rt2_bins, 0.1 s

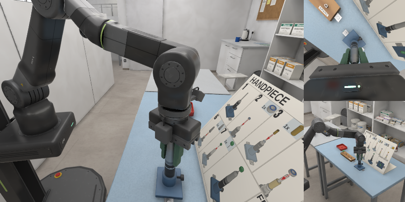R 575 -389 952, 0 0 -100, 62 -78 0, 26. Camera 486 -666 1254, 13 88 -45, 99 -15 0

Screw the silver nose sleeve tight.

0 128 128 128 127 128 89 255
